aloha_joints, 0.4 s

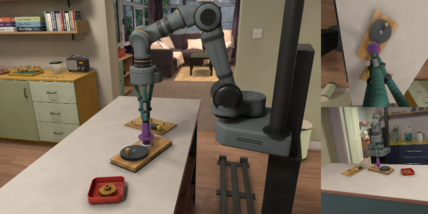R joints -64 43 9 106 -21 76 -152, 412 255 155, 0 0 -100, 47 88 0, 8. Torso joints 704. Base. Camera -56 1077 520, 41 -85 -33, -90 -43 -2
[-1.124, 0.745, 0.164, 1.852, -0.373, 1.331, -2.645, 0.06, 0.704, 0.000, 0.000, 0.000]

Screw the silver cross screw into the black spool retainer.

[-1.202, 0.851, 0.193, 1.813, -0.379, 1.343, -1.822, 0.00, 0.704, 0.000, 0.000, 0.000]
